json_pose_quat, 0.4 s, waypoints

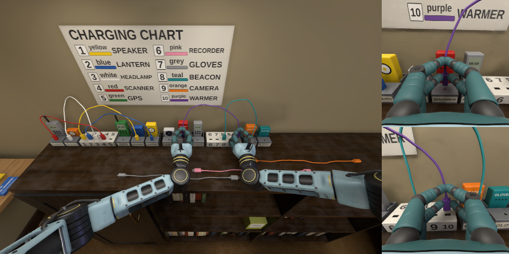R 619 -215 85, 100 0 1, 0 -100 -3, 0, tips 18 -4 131, 19 5 132, -19 16 131, -19 -10 130. L 613 36 92, 100 -1 3, -1 -100 1, 0, tips 19 3 131, 19 -6 132, -19 -11 130, -19 11 130. Base. Head 0 43. Camera 137 -1 572, 73 0 -68, 0 -100 0
{"right": {"position": [0.619, -0.215, 0.085], "rotation": [0.011, -0.702, 0.013, -0.712], "gripper": 0.000, "thumb": [0.018, -0.004, 0.131], "index": [0.019, 0.005, 0.132], "middle": [-0.019, 0.016, 0.131], "ring": [-0.019, -0.010, 0.130]}, "left": {"position": [0.613, 0.036, 0.092], "rotation": [0.006, 0.697, 0.001, 0.717], "gripper": 0.000, "thumb": [0.019, 0.003, 0.131], "index": [0.019, -0.006, 0.132], "middle": [-0.019, -0.011, 0.130], "ring": [-0.019, 0.011, 0.130]}, "base": [0.000, 0.000, 0.000], "head": [0.001, 0.750]}

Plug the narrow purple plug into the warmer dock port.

{"right": {"position": [0.616, -0.216, 0.081], "thumb": [0.018, 0.024, 0.112], "index": [0.019, -0.036, 0.097], "middle": [-0.019, -0.024, 0.104], "ring": [-0.019, 0.028, 0.102]}, "left": {"position": [0.612, 0.037, 0.084], "thumb": [0.019, -0.025, 0.110], "index": [0.019, 0.035, 0.098], "middle": [-0.019, 0.027, 0.102], "ring": [-0.019, -0.027, 0.102]}, "head": [0.002, 0.750]}
